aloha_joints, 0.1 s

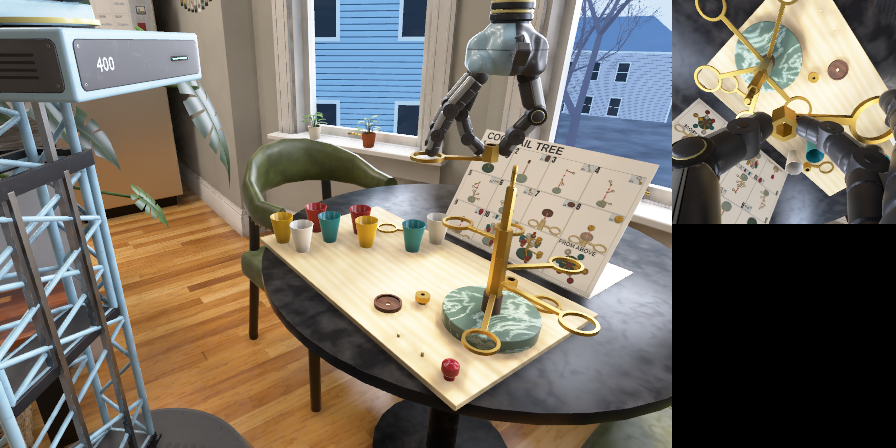R joints 15 44 34 106 -35 41 -138, 696 149 347, -1 0 -100, -100 6 1, 17, tips 0 -21 175, 30 94 176, 0 19 177, -30 95 176. Torso joints 728. Base. Camera 531 -562 513, -11 91 -41, 99 12 -1
[0.255, 0.775, 0.588, 1.848, -0.604, 0.708, -2.407, 0.11, 0.000, -0.021, 0.175, 0.030, 0.094, 0.176, 0.000, 0.019, 0.177, -0.030, 0.095, 0.176, 0.728, 0.000, 0.000, 0.000]

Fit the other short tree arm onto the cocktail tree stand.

[0.316, 0.814, 0.650, 1.771, -0.634, 0.776, -2.627, 0.02, 0.000, -0.002, 0.167, 0.030, 0.095, 0.176, 0.000, -0.011, 0.162, -0.030, 0.095, 0.176, 0.728, 0.000, 0.000, 0.000]
